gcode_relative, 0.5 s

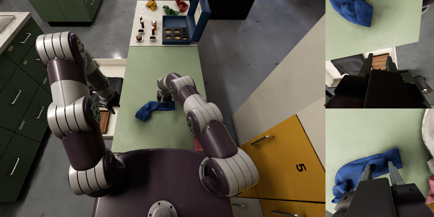R 544 -18 156, 0 -6 -100, -11 -99 6, 48. L 423 272 303, 1 0 -100, -91 41 -1, 40. Base. Head 0 60. Camera 11 1 1024, 50 0 -87, 0 -100 0

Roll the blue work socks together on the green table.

T1 G91 G1 X-0.2 Y-0.1 Z-7.1 A-0.1 B0.0 C0.1 S48.4
T2 G91 G1 X-0.4 Y0.0 Z0.2
